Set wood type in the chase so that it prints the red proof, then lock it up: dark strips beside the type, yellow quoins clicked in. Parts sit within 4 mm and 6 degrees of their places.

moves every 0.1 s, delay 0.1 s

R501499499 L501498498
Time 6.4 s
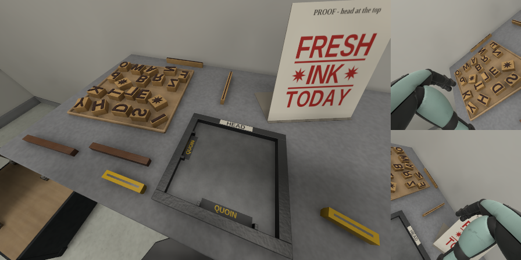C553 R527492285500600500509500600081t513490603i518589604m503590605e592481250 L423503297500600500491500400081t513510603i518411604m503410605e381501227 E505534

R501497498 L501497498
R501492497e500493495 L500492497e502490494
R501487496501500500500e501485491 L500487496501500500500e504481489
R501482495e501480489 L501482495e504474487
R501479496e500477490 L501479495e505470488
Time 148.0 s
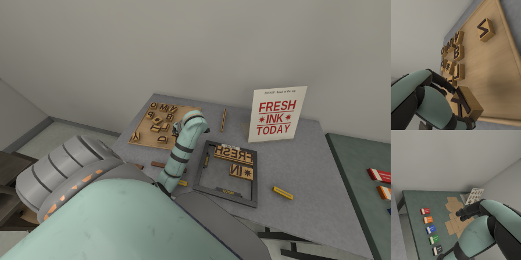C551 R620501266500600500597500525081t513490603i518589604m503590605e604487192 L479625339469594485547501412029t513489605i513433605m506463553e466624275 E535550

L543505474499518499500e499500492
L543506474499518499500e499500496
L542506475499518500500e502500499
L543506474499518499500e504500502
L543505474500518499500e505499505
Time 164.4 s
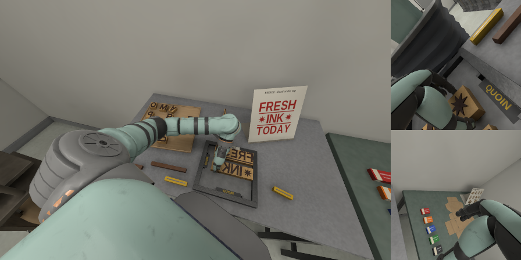C552 R620501266500600500597500525081t513490603i518589604m503590605e604487192 L523640311500600501529499596029t513490604i513433605m506463553e460595330 E535550

hold
Lt500491499i501509499
Lt499500500i500501500
Lt500501500i500499500
Lt500501500i500499500
Lt500502500i500498500
Lt500502500i500497500
Lt500504500i500496500
Lt500502500m500501503
Lm500500505
Lm500500505
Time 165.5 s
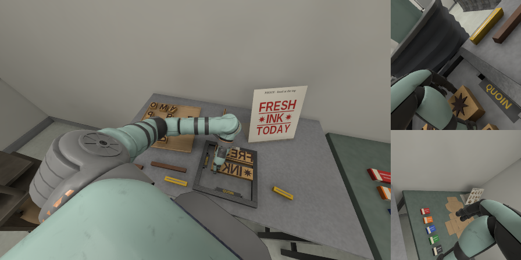C552 R620501266500600500597500525081t513490603i518589604m503590605e604487192 L523640311500600501529499596037t513495604i513427606m506463554e461595330 E535550

L500497499m500500505
L500493499m499500504
L499488500
L499482502500499500500m500500502
L501480506499496499500
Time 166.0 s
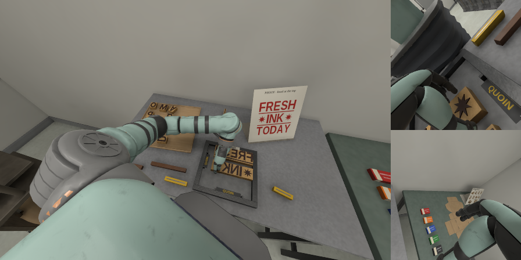C552 R620501266500600500597500525081t513490603i518589604m503590605e604487192 L523637311500600501529499596038t513495604i513427605m505463561e461594331 E535550

L502483512499492498500
L503489518500488497500
L504494524500485497500
L505496527500483496500
L505497527500482496500
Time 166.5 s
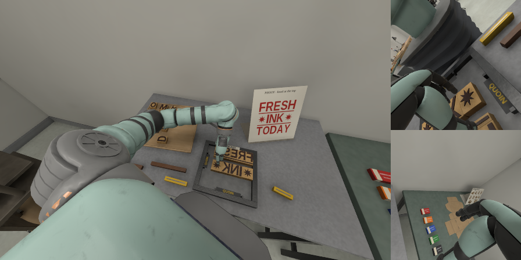C552 R620501266500600500597500525081t513490603i518589604m503590605e604487192 L525630319504600500511499599037t513495604i513427605m505463562e457590334 E535550

L505497526500483496500e494505496
L505497526501483496500
L505497526501482496500
L506497527501482496500
L506497526502483496500
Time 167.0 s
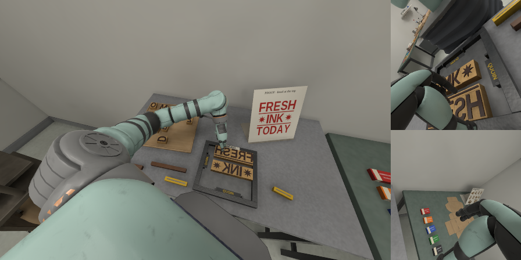C552 R620501266500600500597500525081t513490603i518589604m503590605e604487192 L529629334511599503477500597037t513495604i513427605m505463562e454591333 E535550

L505497526502483496500
L506498526502483497500
L506499526503482497500
L506500526503482496500
L506501526503483496500
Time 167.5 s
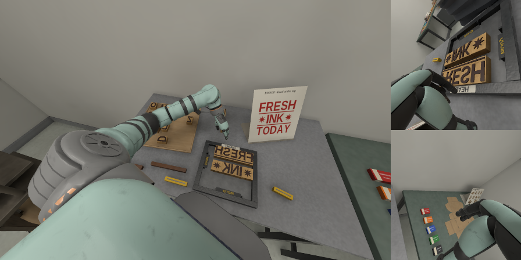C552 R620501266500600500597500525081t513490603i518589604m503590605e604487192 L532629350515598510447499585037t513495604i513427605m505463562e453592332 E535550

L506502525503483497500
L506503525503482497500
L507503525504482497500
L507502526504483498500
L507502525504483498500
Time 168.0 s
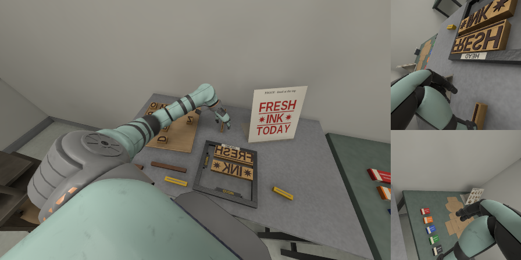C552 R620501266500600500597500525081t513490603i518589604m503590605e604487192 L536631365515597520422500562037t513495604i513427605m505463562e454594331 E535550

L507502525504482498500
L506502525504483498500e510503497
L506502523504484498500
L506501518504487499500
L504500511503492500500
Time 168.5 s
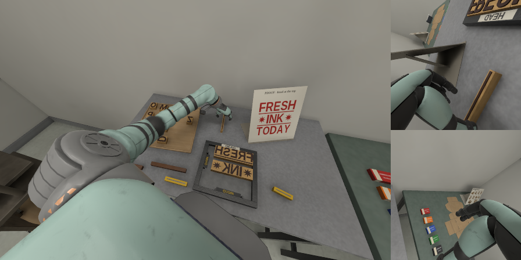C552 R620501266500600500597500525081t513490603i518589604m503590605e604487192 L540633380511595530406500534037t513495604i513427605m505463562e459595330 E535550

L502499505502495500500
hold
hold
hold
hold
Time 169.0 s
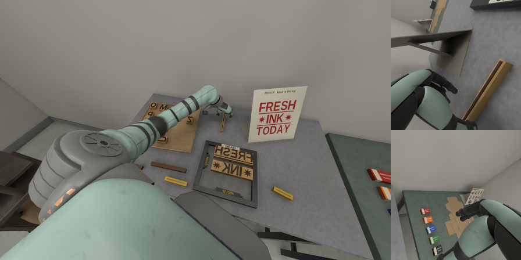C552 R620501266500600500597500525081t513490603i518589604m503590605e604487192 L541633383508594533403499525037t513495604i513427605m505463562e460595330 E535550

L499504500500500499500t500497500i500502500
L499510501t500492500i500508500
L499512501t500488500i500511500
L499512499t500489500i500511500
L500509499t500490500i500510500
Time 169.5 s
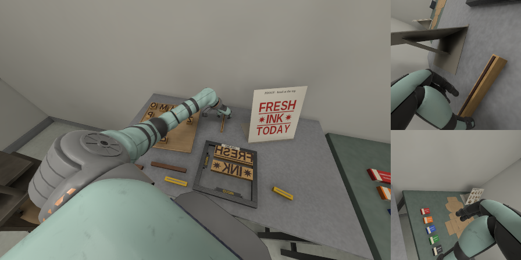C552 R620501266500600500597500525081t513490603i518589604m503590605e604487192 L541638384508594533403500525024t513486604i513435606m505463562e461596329 E535550

L500505499t500496500i500506500
L499502499t500497500i500504500
Lt500501500
Lt500495499i500507498m500500499
Lt500498500i500501500m499500500
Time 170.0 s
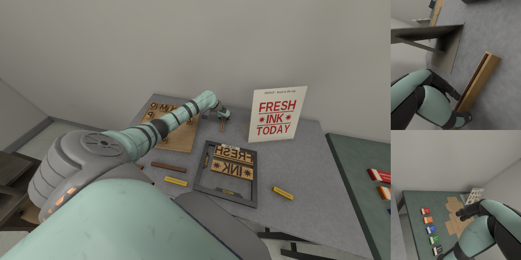C552 R620501266500600500597500525081t513490603i518589604m503590605e604487192 L541641384509594533403500525014t513480605i513443606m506463562e462597328 E535550

Lt500497499i500504499
Lt500499500i500500501m500500501
Lt500497500i500504500
hold
Lt500497500i501505500
Lt500497500i501505500
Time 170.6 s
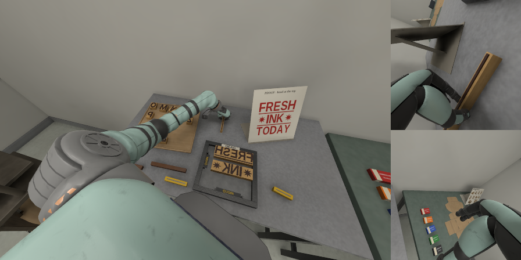C552 R620501266500600500597500525081t513490603i518589604m503590605e604487192 L541641384509594533403500525006t513475604i513449605m505464563e461597328 E535550

Lt500497500i501505500
Lt499500500i500502499
Lt500494498i501507497m500500498
Lt501487496i502512495m500500497
Lt502484495i503514494
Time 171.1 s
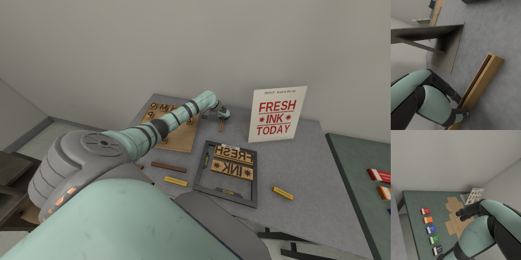C552 R620501266500600500597500525081t513490603i518589604m503590605e604487192 L541641384508594533403500525003t513474604i514453605m505463562e462597329 E535550

L500494499m500500497
L499489499i501515494m500500497
L499482499
L499477498m500500497
L499476494500503499500
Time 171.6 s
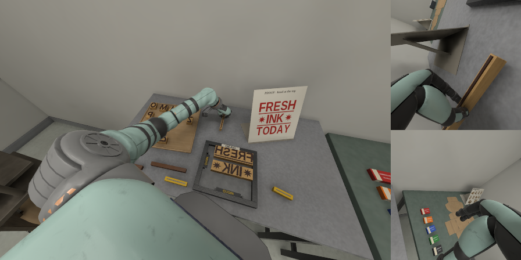C552 R620501266500600500597500525081t513490603i518589604m503590605e604487192 L541636384508594533403500525002t513472604i513453605m505463557e460596329 E535550

L498478488500506500500
L498485479500511500500i503514494m500500498
L497491471500515500500
L496494466500517500500
L496496465499518500500t503485495m500499498
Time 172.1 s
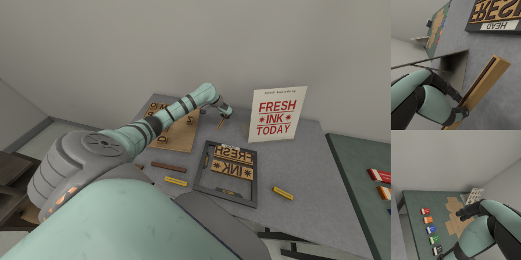C552 R620501266500600500597500525081t513490603i518589604m503590605e604487192 L540627373515594532410500543002t513472604i516453605m505463554e455595330 E535550

L497497464499518500500
L497497463499519500500
L497497464499519500500
L496497464499519500500
L496497464499519500500e498504497
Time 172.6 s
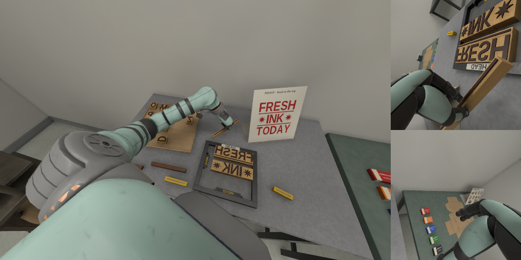C552 R620501266500600500597500525081t513490603i518589604m503590605e604487192 L539626354525594525430500571002t513472604i516453605m505462553e450596329 E535550

L497497464499518500500
L497498464500518500500t504485495
L497500464500519500500
L497502463499519500500
L497503463499519500500
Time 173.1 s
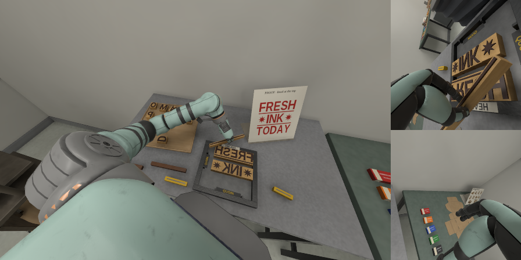C552 R620501266500600500597500525081t513490603i518589604m503590605e604487192 L537626334532594515458500591002t513472604i516453605m505462553e449598328 E535550

L497504464499519500500
L497504464499519500500
L497503464499518500500t505485495
L497503465500518500500e509505496
L497503465500519500500e511505495
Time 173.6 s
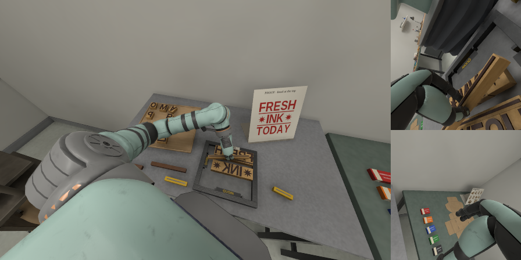C552 R620501266500600500597500525081t513490603i518589604m503590605e604487192 L536628316535594504489500599002t514472604i516453605m505462553e451599327 E535550

L497504465500518500500e512504497
L497503466499517500500e512503498
L497502470499515501500e512503498
L498501478500511500500
L498501487500507500500
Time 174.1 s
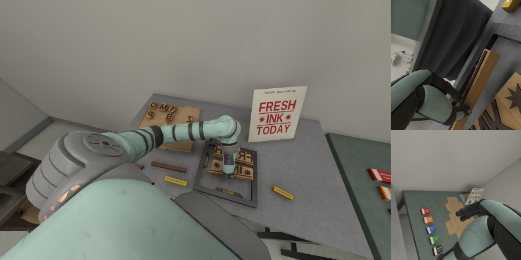C551 R620501266500600500597500525081t513490603i518589604m503590605e604487192 L535631296533594491524500597002t517473604i516453605m505462553e457602325 E535550

L499499494
L499499498500501500500t501485494
hold
hold
L500499499500501500500
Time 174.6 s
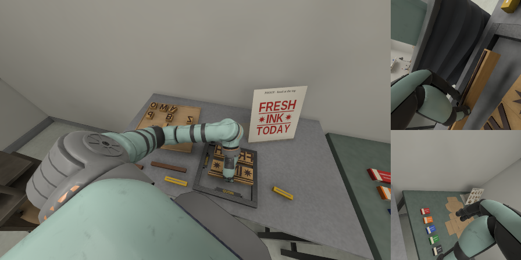C551 R620501266500600500597500525081t513490603i518589604m503590605e604487192 L534631294533594490528500596002t516472604i516453605m505462553e459602324 E535550

L500500498500503500500
L500500498500504500500
L500500498501503500500
L500504498
L499509499
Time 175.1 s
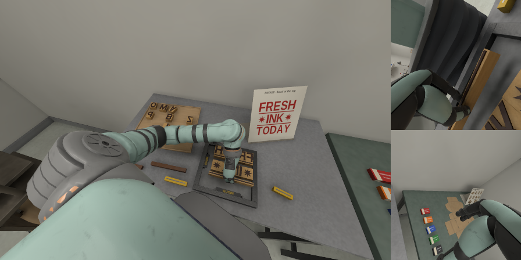C551 R620501266500600500597500525081t513490603i518589604m503590605e604487192 L535632293532594489533500594002t516472604i516453605m505462553e460601325 E535550

L499512499
L499513499
L499511500
L499507500
L501502499
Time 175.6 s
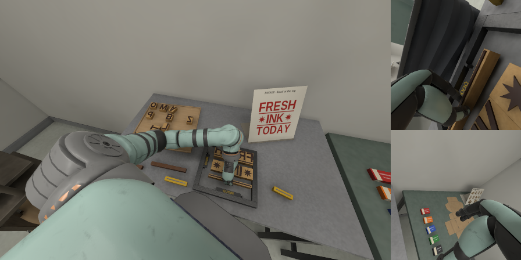C551 R620501266500600500597500525081t513490603i518589604m503590605e604487192 L535639293532594489533500595002t516472604i516453605m505462553e460604322 E535550

L503500498
hold
hold
L499498500
hold
Lt500489496i500512495
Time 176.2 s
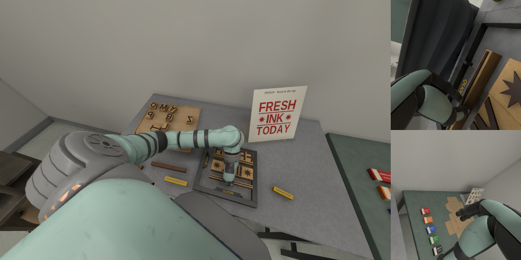C551 R620501266500600500597500525081t513490603i518589604m503590605e604487192 L536639293532594489533500595002t516472604i516453605m505462553e461605321 E535550

Lt500496499i500504499
Lt500501500i500499500
Li500499500
Lt500502500i500498500
Lt500502500i500498500
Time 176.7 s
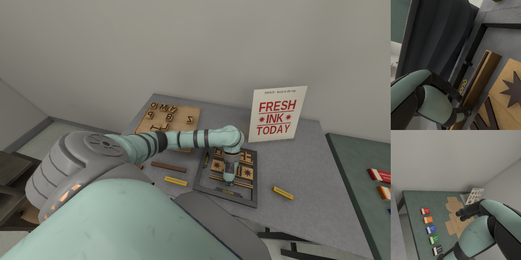C551 R620501266500600500597500525081t513490603i518589604m503590605e604487192 L536639293532594489533500595005t516474604i516451606m505462553e461605321 E535550

Lt500505500i500494500m500500501
Lt499504500i499494500m500501505
Lt498502501i498495500m500502506
Lt498499501i498498500m500501506
L499498499t498499500m500500505
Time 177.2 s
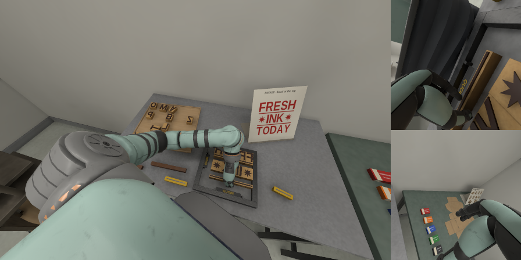C551 R620501266500600500597500525081t513490603i518589604m503590605e604487192 L536639293532594489533500595012t515479604i515445606m505464557e461605321 E535550

L499495499i499500500
L499491500
L499488500m500500501
L499487500
L499490499
